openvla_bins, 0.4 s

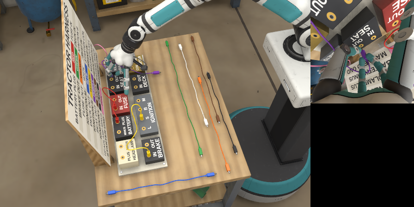R -177 -133 1370, -45 56 69, -87 -12 -48, 20, tips 0 -18 146, 112 -37 129, 11 14 147, -11 14 147, -111 -36 131. Base. Camera 1171, -5 -55 -84

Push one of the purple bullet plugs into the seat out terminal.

122 134 134 128 128 128 8 128 128 128 128 128 128 128 128 128 128 128 128 128 128 128 128 128 128
